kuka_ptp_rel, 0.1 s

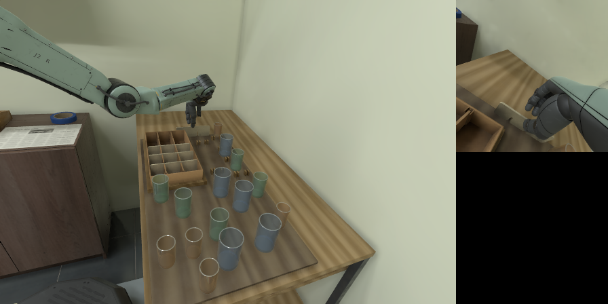R joints 25 45 51 37 -77 -64, 776 -181 886, 6 5 -100, 80 60 8, 17, tips 19 38 148, 31 74 150, 8 74 150, -13 48 79. Torso joints 650. Base. Camera -159 -619 1331, 84 21 -50, 30 -95 10

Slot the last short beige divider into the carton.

PTP_REL {A1 0.03, A2 0.11, A3 -1.23, A4 0.19, A5 0.88, A6 -0.72}
